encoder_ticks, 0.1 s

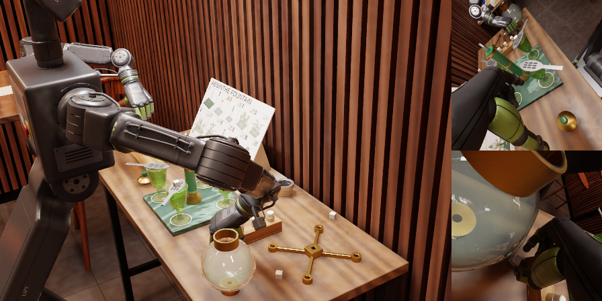R joints 76 59 -116 96 119 -64 -133, 316 -265 35, 9 15 -98, -87 49 0, 15, tips 15 26 124, 15 69 126, 6 43 74, -10 40 66, -21 39 60. L joints 89 89 -100 124 118 -62 -65, 298 277 215, 0 0 -100, 0 100 0, 72, tips 15 12 123, 15 -106 124, 6 -43 74, -10 -40 66, -22 -39 59. Torso joints 441. Base. Camera -186 -1270 858, 42 80 -43, 87 -49 -7
2914,2714,730,3140,3407,1316,532,15,15,26,124,15,69,126,6,43,74,-10,40,66,-21,39,60,3065,3057,912,3464,3386,1344,1311,72,15,12,123,15,-106,124,6,-43,74,-10,-40,66,-22,-39,59,441,0,0,2048

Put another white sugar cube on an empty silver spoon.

2891,2701,733,3119,3406,1329,518,9,15,30,124,15,64,126,6,43,74,-10,40,66,-21,39,60,3065,3057,912,3464,3386,1344,1310,72,15,12,124,15,-106,124,6,-44,73,-10,-40,66,-21,-39,59,441,0,0,2048
